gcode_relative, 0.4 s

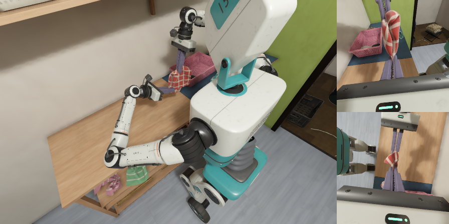R 414 -65 297, 2 26 -97, 100 -7 0, 3. L 419 -8 192, -6 -89 -45, -100 7 0, 4. Base. Camera -118 419 773, 54 -38 -75, -66 -75 -9

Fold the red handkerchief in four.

T1 G91 G1 X-1.6 Y-5.2 Z2.8 A12.5 B-0.7 C-0.3 S0.0
T2 G91 G1 X-1.4 Y14.5 Z19.9 A13.0 B-0.9 C0.1 S0.0
